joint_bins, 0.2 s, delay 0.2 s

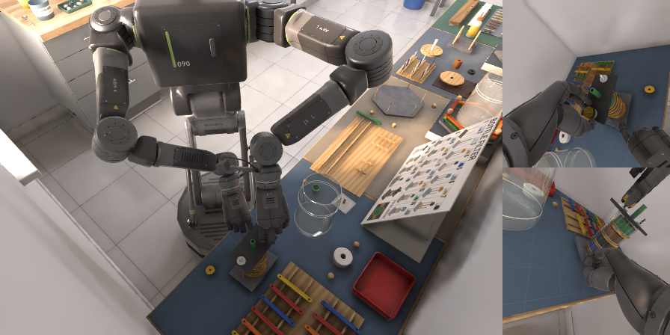R joints 71 1 -120 88 -165 68 -69, 432 98 11, 20 5 -98, 96 21 20, 0, tips 32 78 95, 29 110 122, 6 40 64, -10 37 59, -22 37 54. L joints 100 36 -120 106 50 -58 89, 515 146 171, 0 0 -100, -100 -2 0, 28, tips 15 -25 124, 24 -69 125, 6 -68 125, -10 -40 66, -21 -39 59. Torso joints 374. Base. Camera 865 92 893, -61 4 -79, 9 100 -2

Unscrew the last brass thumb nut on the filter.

128 128 128 128 128 128 128 0 128 128 128 128 128 128 128 128 128 128 128 128 128 128 128 126 123 131 127 129 111 147 49 129 125 127 128 129 128 128 129 127 128 128 128 128 128 128 128 128 128 128
